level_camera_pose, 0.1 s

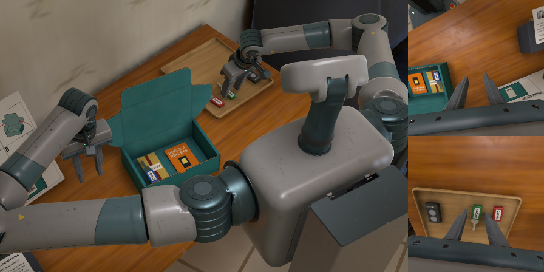R 154 1390 1365, -16 97 20, -78 0 -62, 46. L -240 1238 894, 0 100 0, -87 0 -50, 40. Base. Camera 1420, 4 77 64, 100 -5 0
R539848591484597520422500438046 L440809474500600500413500450040 B500500500

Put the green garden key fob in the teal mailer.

R539849591484597520422500438046
